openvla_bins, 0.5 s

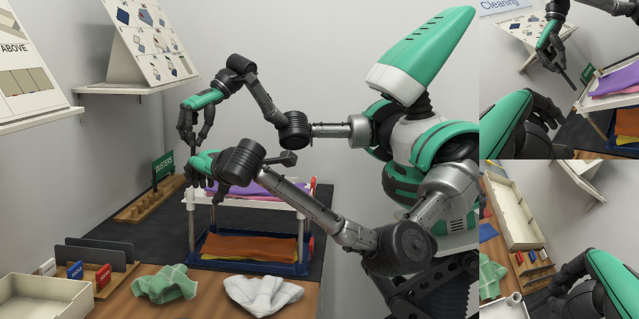R -112 -46 1170, -17 97 17, -88 -6 -48, 4, tips 16 35 124, 24 54 126, 6 54 126, -10 41 59, -22 40 53. L -57 65 989, -21 69 69, 36 71 -61, 31, tips 15 -24 124, 21 -69 126, 4 -70 125, -13 -71 122, -28 -73 109. Base. Camera 556, 0 -97 -25

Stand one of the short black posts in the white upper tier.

123 144 107 129 123 126 0 127 127 128 128 128 128 128 128 128 128 129 127 128 129 127 128 128 128 128 128 128 82 128 128 128 128 128 128 128 128 128 128 128 128 128 128 128 128 128 128
